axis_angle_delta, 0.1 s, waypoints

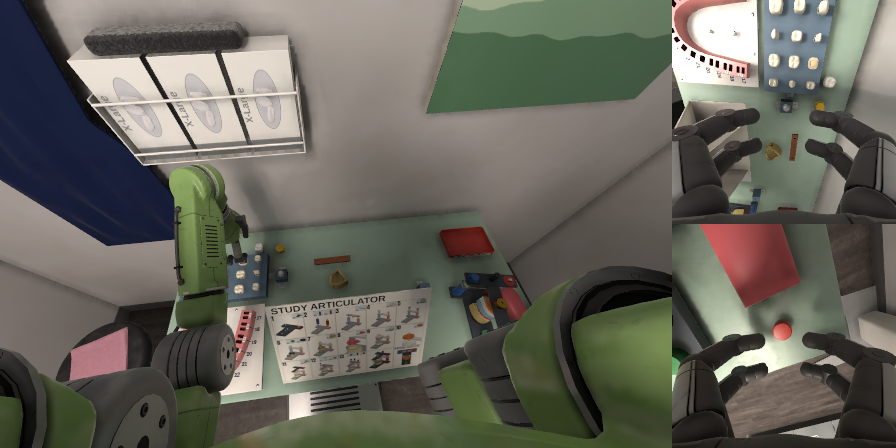R 154 -630 829, 0 0 -100, -37 -93 0, 36, tips 18 -26 131, 18 26 131, -18 25 130, -18 -26 131. L 463 218 1066, 0 0 -100, 100 4 0, 49, tips 18 32 130, 18 -32 131, -18 -32 130, -18 32 131. Base. Head -7 56. Camera 103 -11 1670, 56 -7 -83, -12 -99 0

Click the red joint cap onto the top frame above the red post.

right position: 0.0 0.0 -0.9; rotation: 0.28 0.03 0.96 0.6; gripper: 3.6; thumb: 0.0 0.0 0.0; index: 0.0 -0.1 0.0; middle: 0.0 0.0 0.0; ring: 0.0 0.1 0.0
left position: 0.0 0.1 0.0; rotation: -0.88 0.44 0.16 0.3; gripper: 4.8; index: 0.0 0.0 0.0; middle: 0.0 0.0 0.0; ring: 0.0 0.0 0.0
base: 0.0 0.0 0.0
head: 0.5 0.0
